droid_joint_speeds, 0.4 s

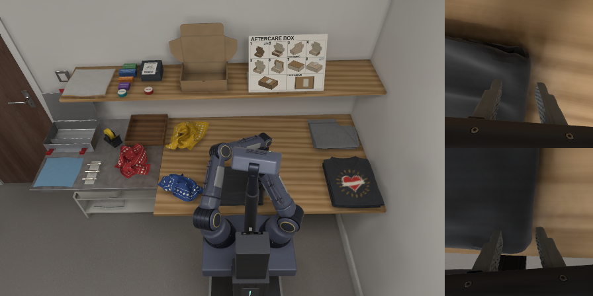R joints -66 49 -59 124 40 47 158, 317 -87 860, -14 9 -99, 6 -99 -10, 42. L joints -20 72 28 59 -42 81 -123, 502 -90 860, -14 9 -99, 5 -99 -9, 43. Torso joints 489. Base. Camera -720 77 2449, 66 3 -75, 1 -100 -3

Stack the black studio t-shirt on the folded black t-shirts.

[0.03, 0.01, -0.01, 0.00, 0.04, 0.01, 0.05, 0.62, -0.01, 0.04, 0.02, -0.05, -0.01, 0.04, -0.12, 0.61, 0.000, 0.000, 0.000, 0.000]
